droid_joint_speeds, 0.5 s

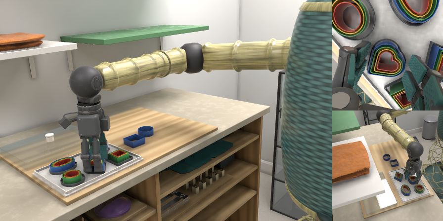R joints 85 10 92 95 -95 -92 -123, 668 198 45, 0 0 -100, 47 -88 0, 66. Torso joints 564. Camera 47 834 469, 49 -82 -31, -86 -50 -4

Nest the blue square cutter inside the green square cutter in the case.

[0.06, 0.02, 0.04, 0.02, 0.06, -0.04, 0.03, 0.42, -0.005]
